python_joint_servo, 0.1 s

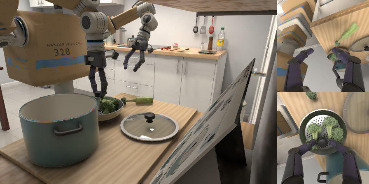R joints 129 13 -120 100 -62 31 -162, 395 -149 110, 0 1 -100, 93 -37 0, 38, tips 0 -27 146, 0 27 147. L joints 126 35 -114 110 -47 37 -19, 353 119 149, -14 -47 -87, 96 -29 0, 52, tips 0 35 146, 0 -34 147. Torso joints 455. Base. Camera 870 -644 341, -50 80 -32, 85 53 2
right.servo_j([2.245, 0.220, -2.098, 1.746, -1.085, 0.548, -2.830])
right.gripper.move(0.038)
right.move_thumb(0.000, -0.027, 0.146)
right.move_index(0.000, 0.027, 0.147)
left.servo_j([2.191, 0.607, -1.986, 1.918, -0.816, 0.654, -0.328])
left.gripper.move(0.052)
left.move_thumb(0.000, 0.035, 0.146)
left.move_index(0.000, -0.034, 0.147)
torso.move(0.455)
base.move(0.000, 0.000, 0.000)

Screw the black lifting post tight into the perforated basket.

right.servo_j([2.244, 0.217, -2.100, 1.741, -1.084, 0.551, -2.841])
right.gripper.move(0.037)
right.move_thumb(0.000, -0.028, 0.146)
right.move_index(0.000, 0.026, 0.147)
left.gripper.move(0.053)
left.move_index(0.000, -0.035, 0.147)
